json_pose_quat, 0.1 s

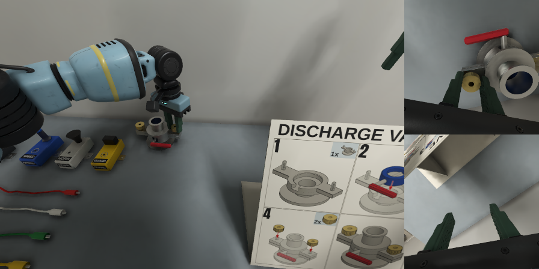R 536 -366 316, 0 0 -100, 44 90 0, 60. L 619 120 74, 0 0 -100, 49 87 -1, 28. Base. Camera 220 4 421, 73 4 -69, 6 -100 0
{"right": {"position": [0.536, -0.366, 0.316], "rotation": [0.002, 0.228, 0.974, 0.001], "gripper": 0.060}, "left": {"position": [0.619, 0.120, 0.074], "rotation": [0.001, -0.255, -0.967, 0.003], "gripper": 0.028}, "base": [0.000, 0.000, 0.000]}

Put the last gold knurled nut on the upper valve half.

{"right": {"rotation": [0.001, 0.228, 0.974, 0.000]}, "left": {"position": [0.621, 0.122, 0.074], "rotation": [-0.004, -0.469, -0.883, 0.003], "gripper": 0.019}}
